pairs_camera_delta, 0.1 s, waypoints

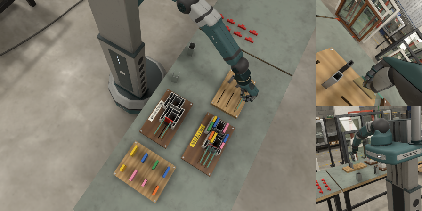R 454 -46 1121, -8 42 90, 85 51 -17, 0, tips 15 40 124, 21 54 125, 4 54 125. Base. Camera 1960, 2 -33 -94

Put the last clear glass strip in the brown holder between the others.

position x=+1 y=-9 z=-26 rotation rx=+0.4 ry=+0.2 rz=-0.8 grip=+1 thumb thumb_x=+2 thumb_y=+13 thumb_z=-4 index index_x=-1 index_y=-7 index_z=-3 middle middle_x=+0 middle_y=-4 middle_z=-2 | base forward=+1 left=+0 turn_left=+0.0
